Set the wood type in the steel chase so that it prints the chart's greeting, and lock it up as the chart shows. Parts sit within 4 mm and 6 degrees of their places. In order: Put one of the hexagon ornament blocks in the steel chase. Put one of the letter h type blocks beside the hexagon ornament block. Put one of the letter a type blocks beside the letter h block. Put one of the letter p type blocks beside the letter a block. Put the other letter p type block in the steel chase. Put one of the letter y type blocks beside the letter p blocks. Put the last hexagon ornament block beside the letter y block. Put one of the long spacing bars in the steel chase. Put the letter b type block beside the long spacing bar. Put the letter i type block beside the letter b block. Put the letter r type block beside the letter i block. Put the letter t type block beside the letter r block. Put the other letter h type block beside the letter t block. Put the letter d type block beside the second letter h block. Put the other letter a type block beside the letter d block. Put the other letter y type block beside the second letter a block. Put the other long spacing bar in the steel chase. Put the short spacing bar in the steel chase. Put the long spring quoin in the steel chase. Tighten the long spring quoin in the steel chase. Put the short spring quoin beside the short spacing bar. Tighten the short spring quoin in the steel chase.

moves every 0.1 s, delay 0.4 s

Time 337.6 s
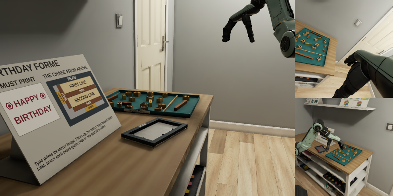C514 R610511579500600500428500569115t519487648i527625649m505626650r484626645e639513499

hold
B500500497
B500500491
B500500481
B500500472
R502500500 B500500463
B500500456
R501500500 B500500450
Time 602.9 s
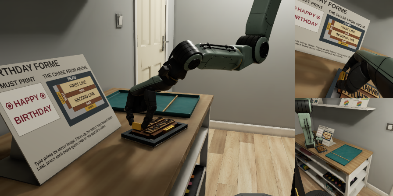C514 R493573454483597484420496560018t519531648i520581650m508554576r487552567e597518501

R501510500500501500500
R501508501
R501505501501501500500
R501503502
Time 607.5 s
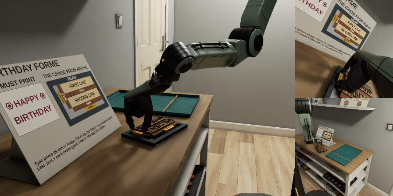C514 R492576453497600503421495561015t520532649i520579650m508553589r487548580e587512491

Rt500504500i501494500
Rt500504500i501494500
Rt500504500i501494500
Rt499504500i500495500
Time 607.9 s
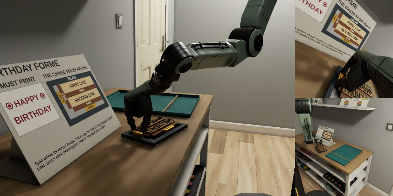C514 R492576453497600503421495561006t520537649i521572651m507553590r487548580e587512491

Rt499505500
R500500501t500505500
R499501502499498500500t500505500i500499500
R499502502t500505500
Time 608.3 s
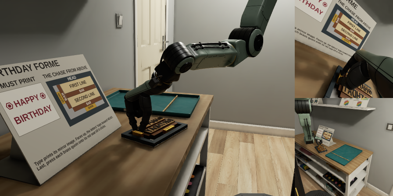C514 R492576453497600503421495561000t520541649i522566651m507553590r487548580e587512491

R500503501t501503499i501496499
R500505500t501507498i501492498m501500497r500500498
R500509500t501505498i501495498m501500496r500500497
R501513500t501511497i501490497r500500496
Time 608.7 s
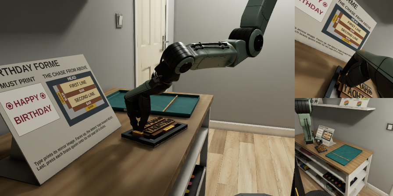C514 R492576454496600502420496560000t519546649i522563651m507553590r487548580e587512492

R501517501t502512496i502489496m500500496r500500496
R500520501501500499500m500500496r500500497
R500522502i502489496m500500496r500500497
R500523503m500500496r500501497
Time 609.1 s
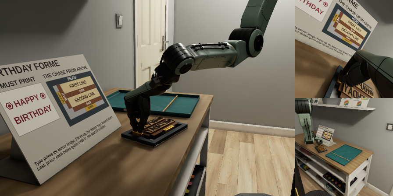C514 R492577454496600502420496560000t518547649i522562650m508553586r487548577e587512492

Rm500500496r500501497
Rr500501497
Rt505509498m500500497r500501497
R501521504m500501497
